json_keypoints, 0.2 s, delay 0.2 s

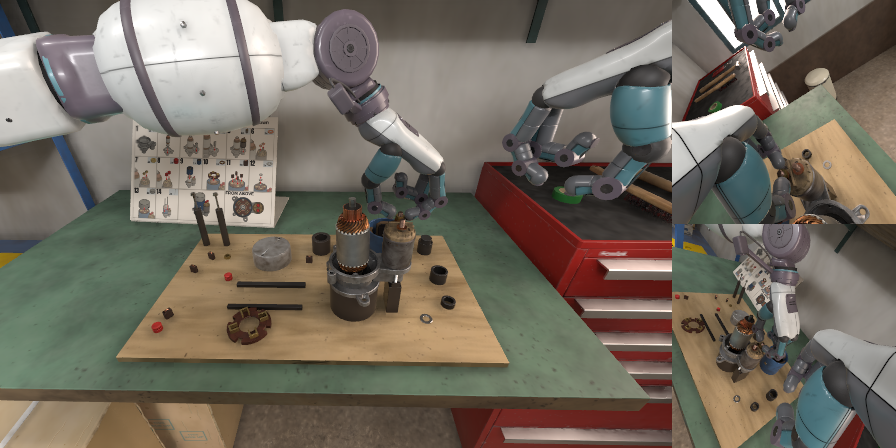R 570 -239 296, 0 0 -100, 84 54 0, 7, tips 24 39 134, 26 78 136, 9 54 93. L 677 -90 195, 0 8 -100, -6 100 8, 3, tips 23 -42 133, 27 -75 135, 9 -54 82. Base. Camera 256 3 436, 86 2 -52, 2 -100 0
{"right": {"points": [569.8, -238.9, 416.4, 558.7, -245.8, 296.4, 581.1, -231.6, 296.4], "thumb": [24.1, 39.0, 133.5], "index": [26.2, 77.6, 135.7], "middle": [8.8, 54.3, 92.5]}, "left": {"points": [676.6, -99.9, 314.4, 676.2, -78.8, 195.7, 677.5, -101.4, 193.9], "thumb": [23.1, -41.6, 133.3], "index": [26.8, -75.4, 134.7], "middle": [9.0, -54.0, 82.2]}, "base": [0.0, 0.0, 0.000]}

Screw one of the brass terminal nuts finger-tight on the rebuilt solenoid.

{"right": {"points": [570.1, -239.4, 416.8, 559.0, -246.4, 296.7, 581.5, -232.2, 296.8], "thumb": [24.2, 39.0, 133.5], "index": [26.0, 77.5, 135.6], "middle": [8.8, 54.4, 92.7]}, "left": {"points": [675.5, -96.5, 316.8, 669.6, -79.3, 197.6, 683.5, -98.1, 196.5], "thumb": [24.1, -41.1, 133.3], "index": [27.0, -75.7, 134.6], "middle": [9.0, -54.0, 89.2]}, "base": [-0.1, -0.1, 0.000]}
